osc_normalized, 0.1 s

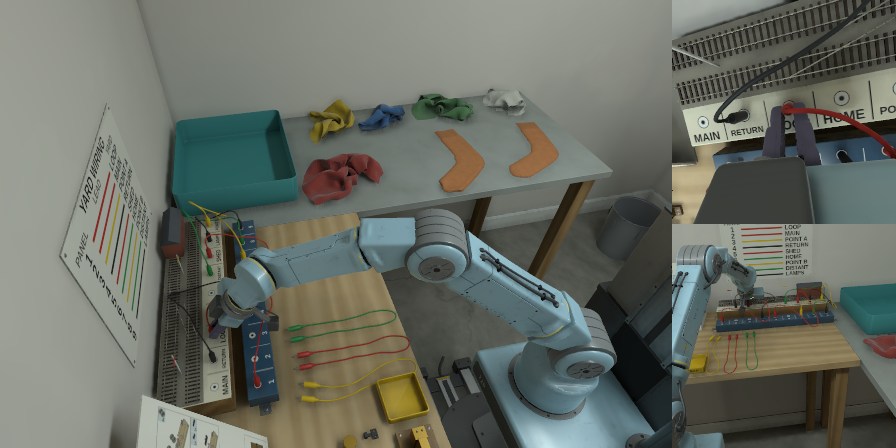R 773 -180 85, 60 2 -80, 3 -100 0, 10. Base. Camera 624 348 865, -14 -71 -69, -98 20 0

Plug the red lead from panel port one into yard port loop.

[0.001, -0.001, 0.000, 0.014, 0.018, 0.000, 0.43, 0.000, 0.000, 0.000]
